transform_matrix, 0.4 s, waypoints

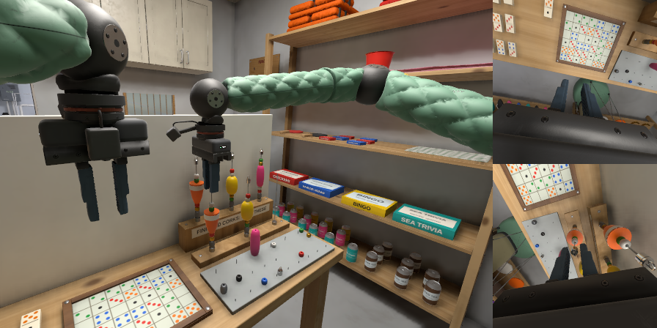R 703 176 203, 0 -1 -100, 100 1 0, 20. L 568 410 256, 0 0 -100, 5 -100 0, 24. Camera 215 438 401, 77 -58 -25, -60 -80 3
right matrix: -0.011 1.000 -0.002 0.703 1.000 0.011 -0.005 0.176 -0.005 -0.002 -1.000 0.203; gripper: 0.020
left matrix: 0.999 0.047 -0.001 0.568 0.047 -0.999 -0.003 0.410 -0.002 0.003 -1.000 0.256; gripper: 0.024

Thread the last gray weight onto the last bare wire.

right matrix: -0.041 0.999 -0.003 0.685 0.999 0.041 -0.002 0.183 -0.002 -0.003 -1.000 0.233; gripper: 0.024
left matrix: 0.999 0.046 -0.001 0.568 0.046 -0.999 -0.003 0.410 -0.001 0.003 -1.000 0.257
